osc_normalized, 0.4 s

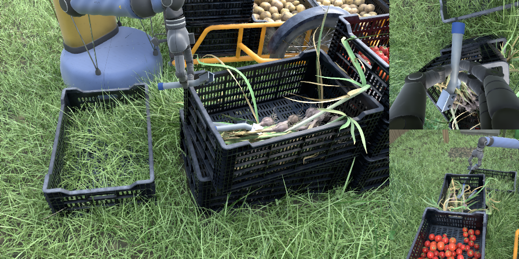R 770 -317 530, 29 -12 -95, -50 83 -25, 14, tips 0 -17 175, 15 20 177, -15 19 178. Camera 1357 -1059 1251, -42 57 -71, 79 61 2

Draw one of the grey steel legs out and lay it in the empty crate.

[-0.428, -0.370, -0.148, 0.043, 0.105, 0.009, 1.00, 0.000, 0.000, 0.000, 0.000, 0.000, 0.000, 0.000, 0.000, 0.000]
